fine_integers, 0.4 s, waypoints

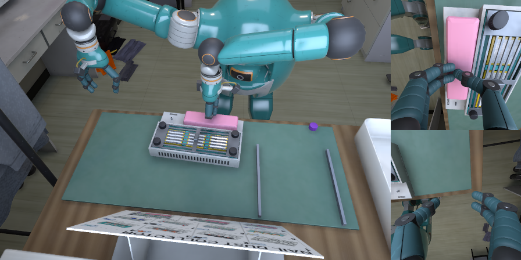R 336 -460 952, 0 0 -100, -9 -100 0, 60, tips 0 -39 146, 12 38 146, -12 38 146. L 349 -119 872, 0 0 -100, 100 -8 0, 0, tips 0 4 139, 12 -9 141, -12 -9 141. Base. Camera 966 -76 1519, -64 -10 -76, -11 99 -3
33634,-45985,95208,-31351,1378,21,6000,0,-3935,14569,1152,3777,14647,-1151,3774,14639,34877,-11905,87182,23027,21352,-93,0,0,368,13868,1152,-923,14094,-1152,-926,14105,0,0,0

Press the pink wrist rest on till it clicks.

33884,-46031,95110,-31341,1379,52,6013,0,-3892,14570,1151,3811,14650,-1151,3806,14643,35543,-11830,86699,22967,21400,21,4703,0,3657,14610,1152,-3397,14765,-1152,-3397,14777,14,-4,3
